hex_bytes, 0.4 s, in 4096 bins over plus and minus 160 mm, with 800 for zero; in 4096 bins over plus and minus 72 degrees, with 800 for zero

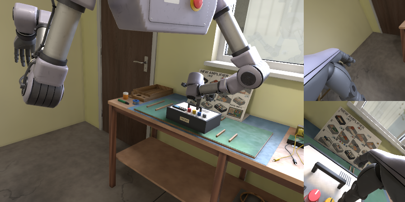R 326 393 1150, 18 97 19, 67 -26 70, 96, tips 21 -6 125, 26 106 124, 5 107 125, -11 40 66, -27 38 60. L -483 182 877, 0 100 0, 56 0 -83, 96, tips 15 12 123, 26 -105 124, 5 -106 125, -16 -106 122, -40 -102 103. Base. Camera 536, 2 32 95, 100 -7 0

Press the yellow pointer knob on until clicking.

8DF7C88BD8008008000007CB7C37E7800800800800800800800800800800800800800800800800800800000800800800800800800800800800800800800800800800800800800
